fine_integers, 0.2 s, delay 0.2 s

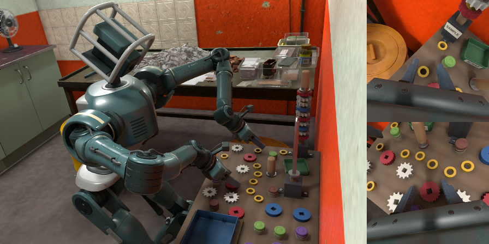R 433 -2 35, 50 43 -75, 64 -77 -1, 62. L 491 230 47, 59 33 -74, 50 -87 1, 43. Base. Camera 675 -863 741, -38 80 -46, 92 37 -12
43328,-190,3545,-25642,-9306,-9594,6162,49070,23017,4718,-26792,-7214,-10448,4272,0,0,0

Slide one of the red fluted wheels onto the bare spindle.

43436,-83,2556,-25643,-9311,-9596,6162,49071,23030,4737,-26793,-7217,-10446,4272,-13,-11,0
